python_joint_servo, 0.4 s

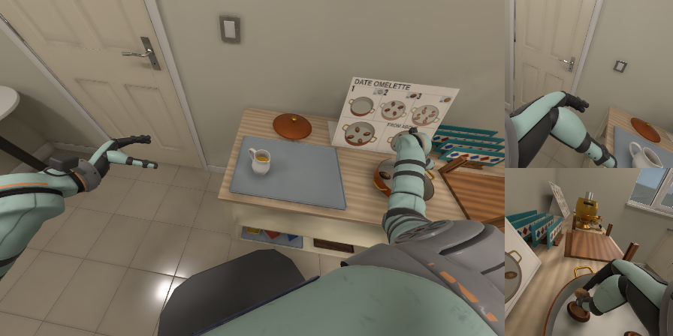R joints 12 40 45 68 10 -95 137, 272 -798 73, 30 -41 -86, -81 -59 0, 4, tips 13 27 104, 13 50 105, 6 38 53. L joints 27 52 -18 133 63 -61 110, 452 107 286, 13 -88 -45, -99 -16 3, 81, tips 13 10 103, 18 -89 104, 3 -89 105. Torso joints 267. Base. Camera 116 -28 605, 54 -22 -81, -34 -94 3
right.servo_j([0.206, 0.696, 0.786, 1.190, 0.176, -1.666, 2.392])
right.gripper.move(0.004)
right.move_thumb(0.013, 0.027, 0.104)
right.move_index(0.013, 0.050, 0.105)
right.move_middle(0.006, 0.038, 0.053)
left.servo_j([0.469, 0.909, -0.312, 2.329, 1.102, -1.057, 1.926])
left.gripper.move(0.081)
left.move_thumb(0.013, 0.010, 0.103)
left.move_index(0.018, -0.089, 0.104)
left.move_middle(0.003, -0.089, 0.105)
torso.move(0.267)
base.move(0.000, 0.000, 0.000)

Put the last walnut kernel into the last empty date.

right.servo_j([0.223, 0.690, 0.777, 1.141, 0.142, -1.650, 2.430])
right.gripper.move(0.000)
right.move_thumb(0.014, 0.038, 0.101)
right.move_index(0.015, 0.040, 0.102)
